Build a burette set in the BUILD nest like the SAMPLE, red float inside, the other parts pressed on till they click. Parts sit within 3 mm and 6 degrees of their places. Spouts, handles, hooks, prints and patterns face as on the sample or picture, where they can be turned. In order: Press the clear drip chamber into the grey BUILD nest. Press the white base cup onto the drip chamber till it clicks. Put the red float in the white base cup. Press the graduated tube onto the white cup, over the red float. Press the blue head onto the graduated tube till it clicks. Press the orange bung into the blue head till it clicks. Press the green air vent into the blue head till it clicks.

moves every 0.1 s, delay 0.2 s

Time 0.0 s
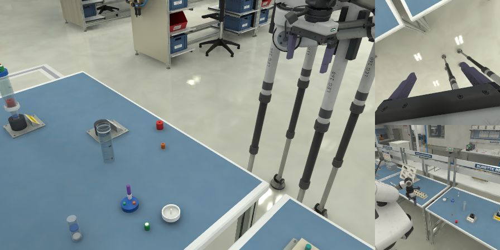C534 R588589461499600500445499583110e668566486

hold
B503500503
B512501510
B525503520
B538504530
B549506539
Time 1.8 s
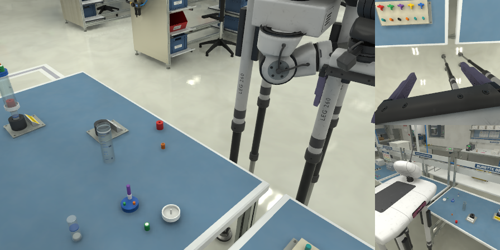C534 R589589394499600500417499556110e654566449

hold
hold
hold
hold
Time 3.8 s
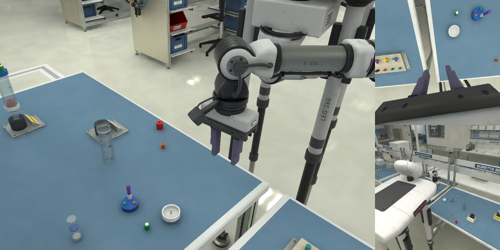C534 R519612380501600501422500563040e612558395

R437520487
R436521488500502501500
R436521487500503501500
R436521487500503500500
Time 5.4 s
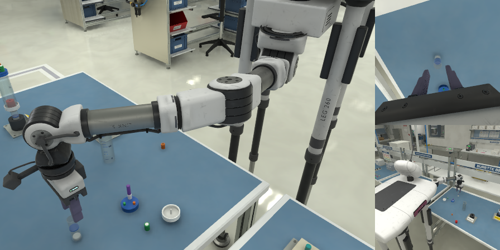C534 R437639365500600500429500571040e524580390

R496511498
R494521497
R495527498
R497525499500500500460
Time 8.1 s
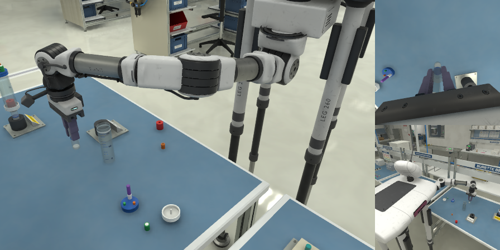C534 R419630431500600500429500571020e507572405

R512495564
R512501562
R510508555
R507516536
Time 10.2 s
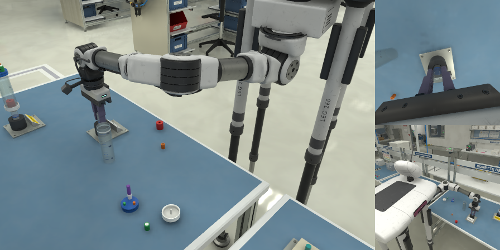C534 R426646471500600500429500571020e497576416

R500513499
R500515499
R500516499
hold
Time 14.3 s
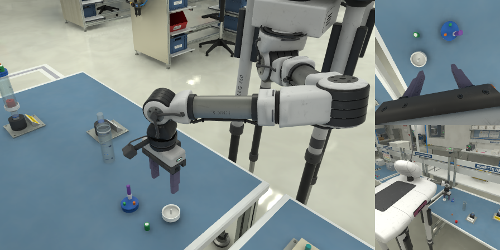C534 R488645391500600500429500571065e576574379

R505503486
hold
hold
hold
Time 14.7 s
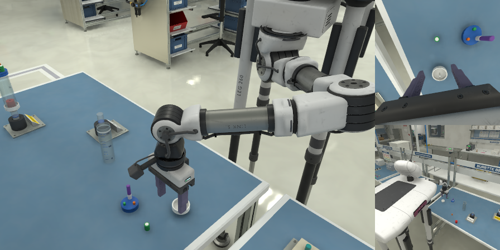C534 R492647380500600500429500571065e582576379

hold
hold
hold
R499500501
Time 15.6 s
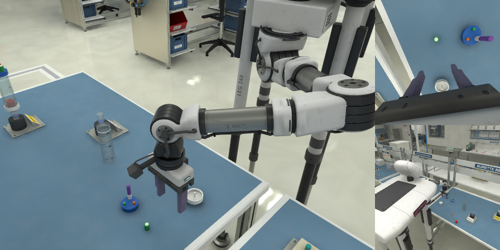C534 R491647380500600500429500571065e581576379

R526499524500505500500
R531499529500506500500
R527500526501505500500
R519500519501504500500
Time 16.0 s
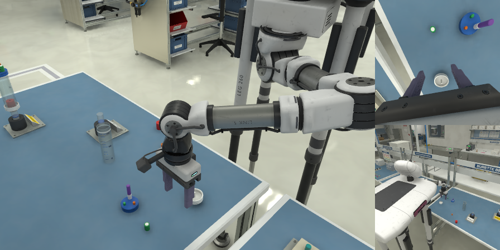C534 R497647386500600499432500574065e587575380

R510500509
R504500503
hold
hold
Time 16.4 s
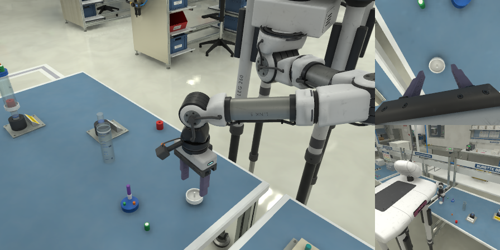C534 R506647394500600500437500578065e595574383

R500511499
R500522499
R500527500
R500524500500500500466
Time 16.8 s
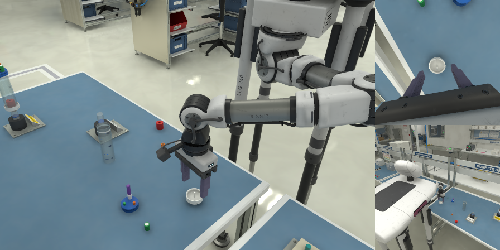C534 R506650394500600500437500577065e595574383

R500516500
R500507500
R500502500
hold
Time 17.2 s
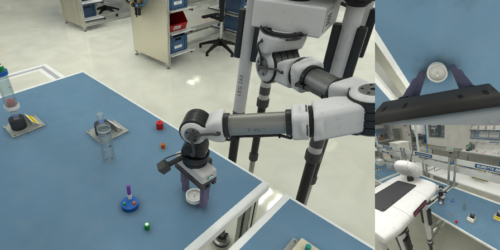C534 R506658394500600500437500577065e594579381

hold
hold
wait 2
R499490501
R497479504500501500500
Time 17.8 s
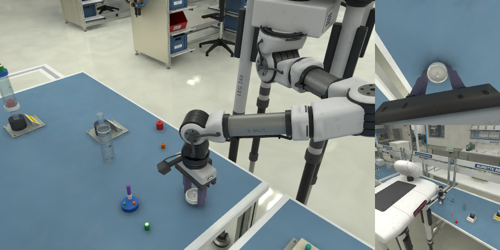C534 R506659394500600500437500577046e594580381

R490472516500502500500
R482471531500504500500
R475475543500504500500
R471480549500504500500
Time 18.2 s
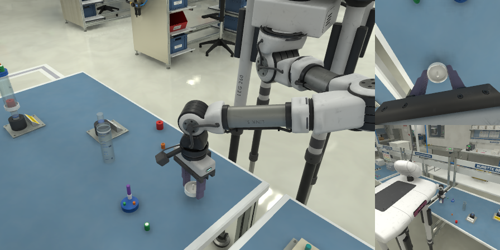C534 R505651397500600500438500578046e592576382

R469485551500505500500
R468489551500505500500
R466490550500504500500
R463490548500504500500
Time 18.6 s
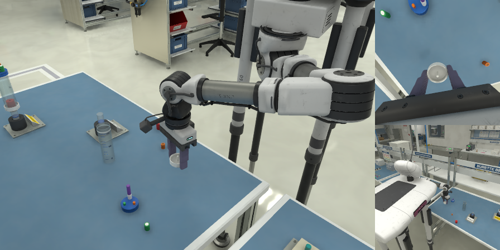C534 R493643416500600500443500582046e575571380

R460490546500505500500
R458490544501505500500
R455490541501504501500
R452490538500504501500
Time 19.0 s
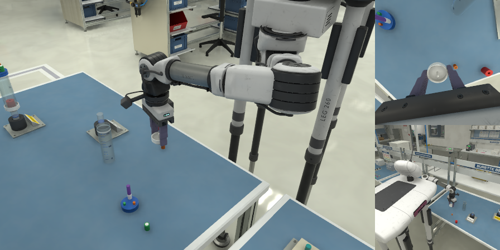C534 R478638437501600499448501586046e549568383

R450490535500504500500
R448491533500505500500
R447491531500505501500
R447492529500504501500
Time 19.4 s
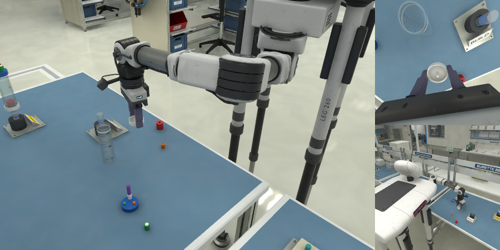C534 R458634453501600500454500589046e525567393

R449495527500504501500
R454499524500504501500
R465504518500503501500
R478507511500502501500
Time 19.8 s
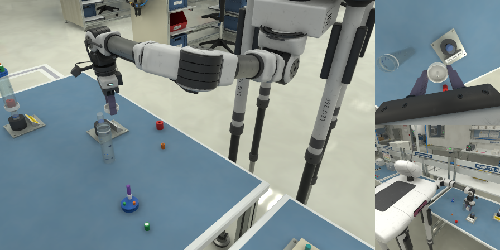C534 R436631466501600500459500591046e506569408

R490506504
R497502501
R499500499500500500500
hold
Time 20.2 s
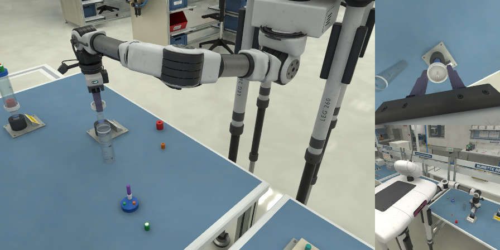C534 R426632472500600500463500593046e498572416

hold
hold
hold
R501506500
R501512499
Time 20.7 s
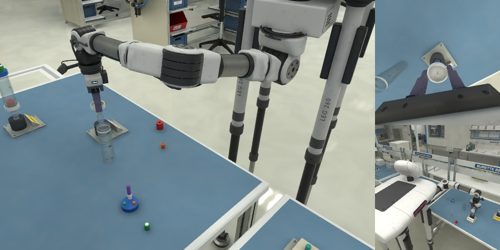C534 R426632472500600500463500593046e498572416

R501513499
R501510500
R500509500
R500509500
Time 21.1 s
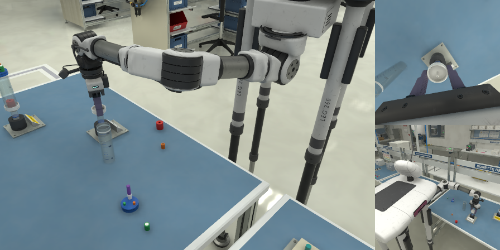C534 R426637471500600500462500593046e498574416

R500509500
R500511499
R500515499
R500518499
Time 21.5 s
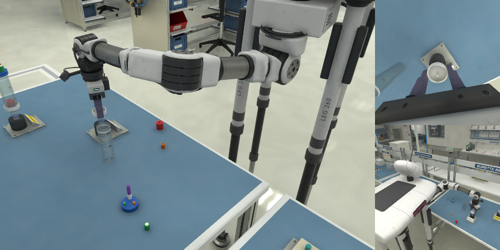C534 R426638471499600500463500593046e498575415

hold
hold
R500511499
R500504500
R500501500
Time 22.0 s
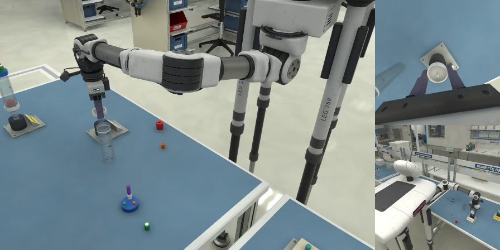C534 R426639471499600500463500593046e498575415

R500499500
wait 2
R500499500500500500516
R500500500
hold
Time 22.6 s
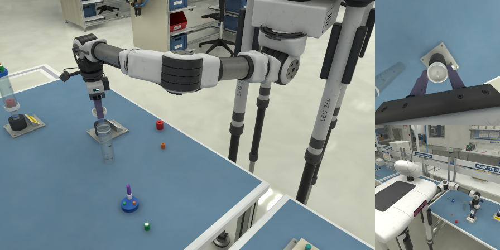C534 R426639471500600500463500593046e498575415

hold
hold
hold
hold
hold
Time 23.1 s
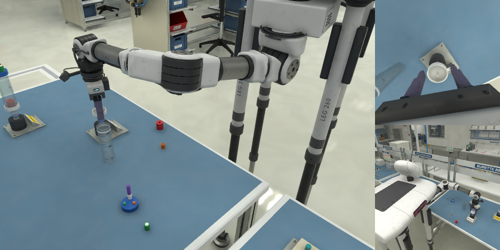C534 R426639471500600500463500593062e498575415

R501488500500501500500
R505477501500504500500
R520471504499508500500e511480493
R538476508499511500482e518479486
R554489511500514500500
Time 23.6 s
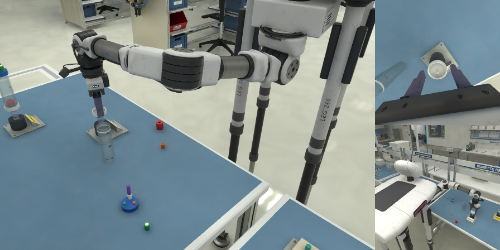C534 R427634472500600500465500594062e498573415

R562506512501515499500
R563521513501516499500
R560530512500516499500
R554536512500516499500
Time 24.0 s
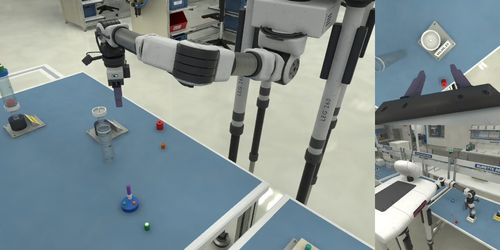C534 R447629476499600500483500598061e507567407

R548536510500514499500
R537529508501511499500
R525520505501507500500
R513510503501504500500
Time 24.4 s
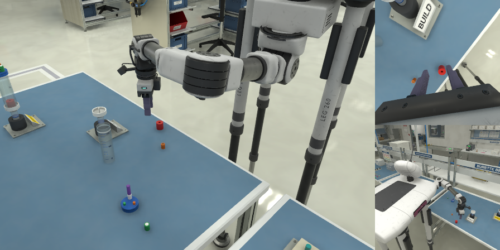C534 R469643480500600499505501600044e512571401

hold
R500501500
hold
R499501500
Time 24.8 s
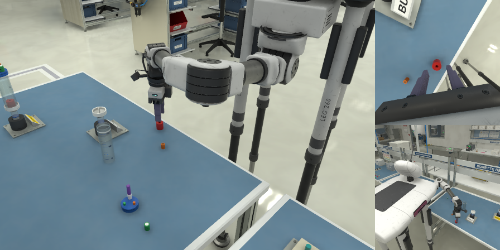C534 R476648482500600500512500599044e513574400

R499508499
R498516499
R498520500
R499519500500500500460
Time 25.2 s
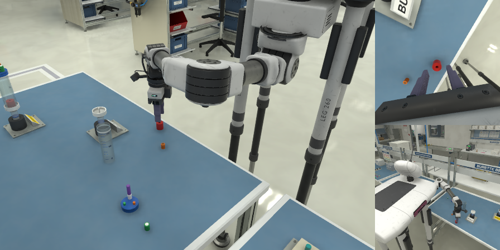C534 R476650482500600500512500599044e512574400

R500513500500500500460
R500506500500500500460
hold
R500500500500500500467
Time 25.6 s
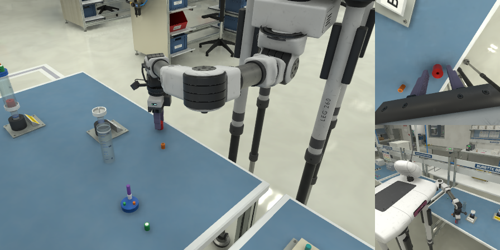C534 R475657481500600500512500599044e511578400

hold
hold
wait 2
R498491500
R494480499
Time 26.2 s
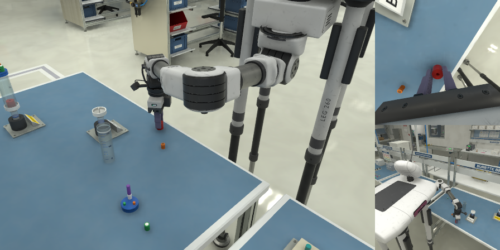C534 R475657481500600500512500599024e511578400

R483469496
R471463493499500500500
R460461492
R454463492
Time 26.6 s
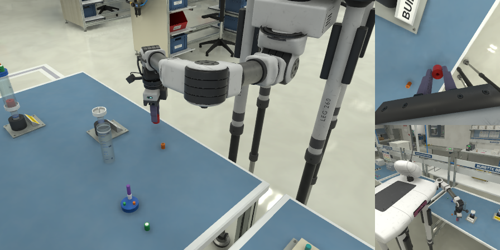C534 R471648480500600500512500599024e511575400

R451466490
R450467490
R449470490
R448473490
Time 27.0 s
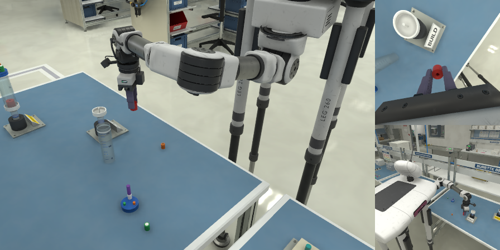C534 R452632477500600500512500599024e508570405

R452481490
R458490491
R472503494
R486512497
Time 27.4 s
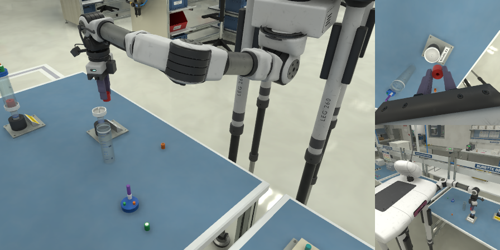C534 R431622473501600500512500599024e501568413

R496512499
hold
hold
hold
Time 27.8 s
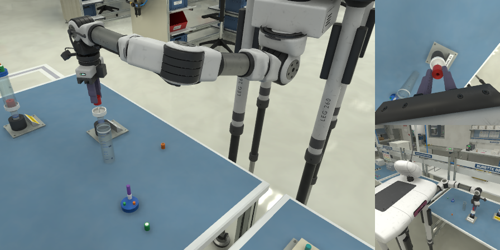C534 R426626471500600500512500599024e498570417

R500505501
R501511501
R501512501
R501510500
R500511500
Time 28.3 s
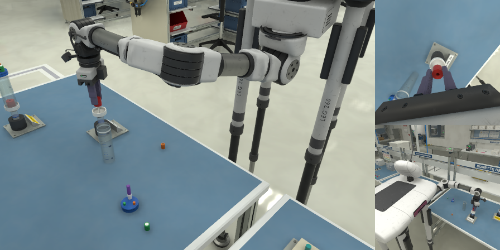C534 R426628472500600500512500599024e498571416

R500514500
R500514500
R500507500
hold
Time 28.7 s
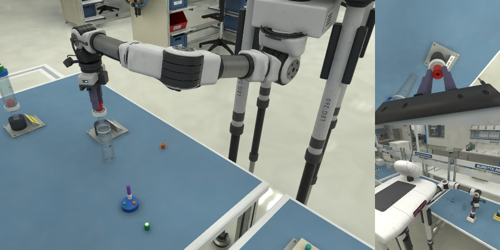C534 R426632472500600500512500599024e498573416

R500501500
hold
hold
R500500500500500500516
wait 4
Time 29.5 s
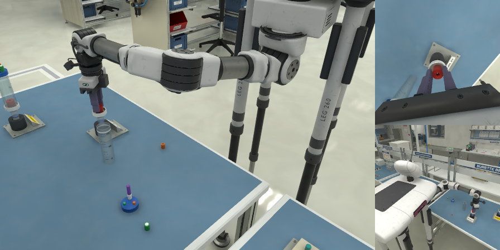C534 R426634472500600500512500599024e498574416

hold
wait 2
R500488500
R501476498
R504467487
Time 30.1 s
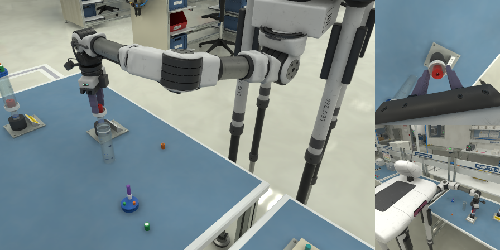C534 R426634472500600500512500599040e498574416

R509467473500500500517
R515474456
R520486444
R522497441
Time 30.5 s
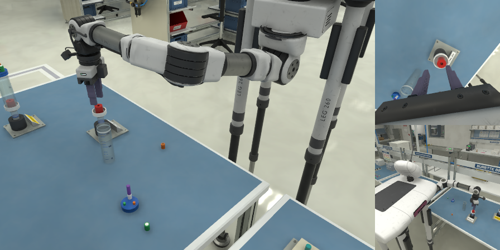C534 R428622466500600500512500599040e501569413

R520503446
R514509461
R509511476
R504509490
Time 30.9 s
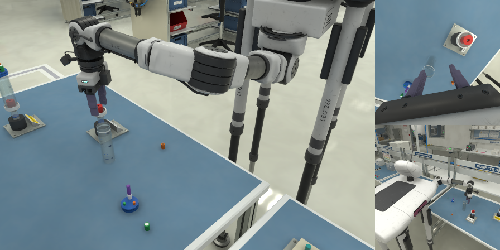C534 R436619443499600500512500599057e516568399

hold
hold
hold
R500509500
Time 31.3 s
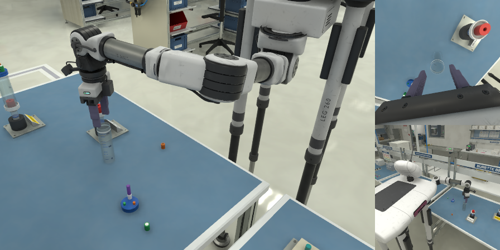C534 R438623437500600500512500599057e519569396

R501519500
R501527500
R500528500
R500527500
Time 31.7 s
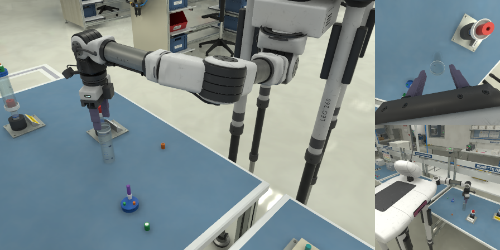C534 R439626437500600500512500599057e519571395

R500522500500500500466
R501514500
R501506500
hold
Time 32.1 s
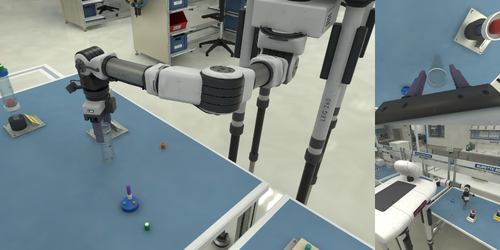C534 R439637437500600500512500599057e519576394

hold
hold
hold
hold
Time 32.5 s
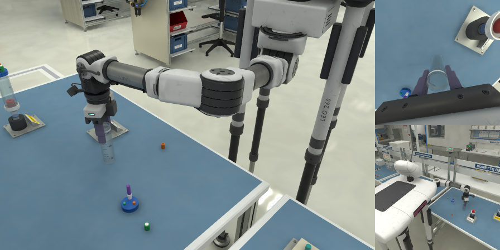C534 R439639437500600500512500599039e519577394

R499490500500498500500
R499479501500494500500
R498467506500485500500e498477507
R496460512500476500500e495473511
R493456519500471500500
